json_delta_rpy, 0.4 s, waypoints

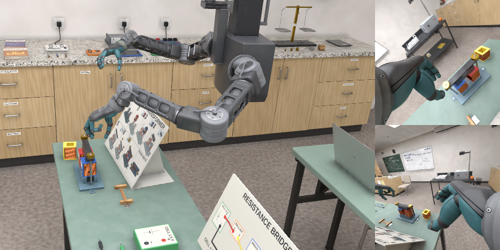R 542 -304 347, 6 72 -69, 95 17 25, 69, tips 15 5 124, 21 88 126, 4 89 125, -12 89 122. L 623 228 240, 3 0 -100, -99 13 -3, 37, tips 15 -21 124, 23 -73 126, 6 -73 125, -10 -40 66. Base. Camera 690 1808 1024, -23 -88 -42, -97 22 8

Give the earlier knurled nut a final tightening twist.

{"right": {"position": {"x": 0.3, "y": 0.0, "z": 0.0}, "thumb": {"thumb_x": 0.0, "thumb_y": -0.1, "thumb_z": 0.0}, "index": {"index_x": 0.0, "index_y": -0.2, "index_z": 0.0}, "middle": {"middle_x": 0.0, "middle_y": -0.1, "middle_z": 0.0}}, "left": {"position": {"x": -48.2, "y": 0.8, "z": 60.9}, "rotation": {"roll": -0.1, "pitch": 0.3, "yaw": 0.0}, "thumb": {"thumb_x": 0.0, "thumb_y": 0.2, "thumb_z": 0.0}, "index": {"index_x": 0.0, "index_y": 0.1, "index_z": 0.0}, "middle": {"middle_x": 0.2, "middle_y": 0.2, "middle_z": -0.2}, "ring": {"ring_x": 0.0, "ring_y": 0.0, "ring_z": 0.1}}}
